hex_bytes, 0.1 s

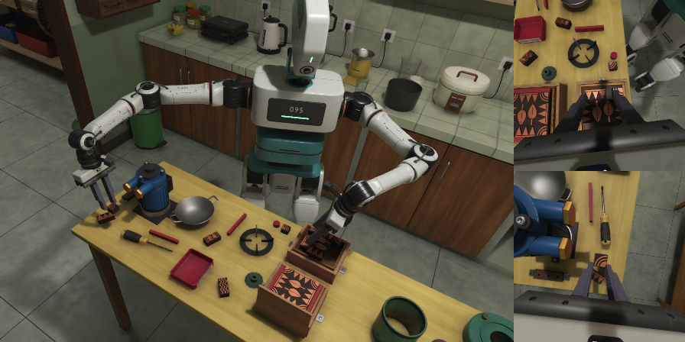R -466 936 886, 15 98 -9, -51 -1 -86, 29. L 260 934 791, -36 92 17, 43 0 90, 66. Base. Camera 1056, 4 65 76, 100 -7 0

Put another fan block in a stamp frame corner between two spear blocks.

8937D7716800800800FF77D28367C483683179D7CC800800800
